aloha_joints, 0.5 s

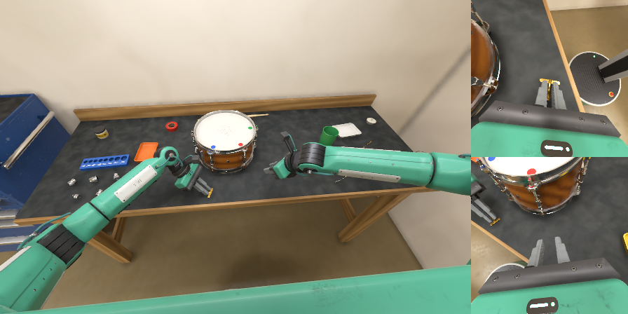R joints 68 55 -94 114 -133 42 -145, 579 -179 904, 47 39 -79, 64 -77 0, 24. L joints 39 27 -53 81 -95 79 -79, 558 72 816, -25 -60 -76, -92 39 0, 10. Torso joints 710. Camera 133 -8 1498, 65 -6 -75, -9 -100 0
[0.683, 0.472, -0.921, 1.406, -1.656, 1.375, -1.370, 0.09, 1.181, 0.959, -1.649, 1.991, -2.318, 0.725, -2.534, 0.22, 0.710]

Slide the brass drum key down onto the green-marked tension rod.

[0.684, 0.477, -0.919, 1.411, -1.656, 1.375, -1.372, 0.22, 1.180, 0.950, -1.650, 1.989, -2.317, 0.726, -2.537, 0.25, 0.710]
